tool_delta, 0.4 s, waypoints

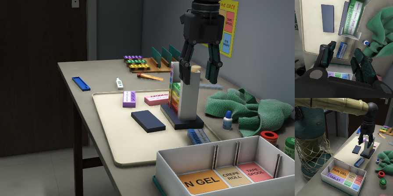R 137 252 819, 0 100 0, 98 0 21, 56. Camera 419, 2 36 93, 100 -5 0

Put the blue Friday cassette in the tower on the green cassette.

R449502604500499506500
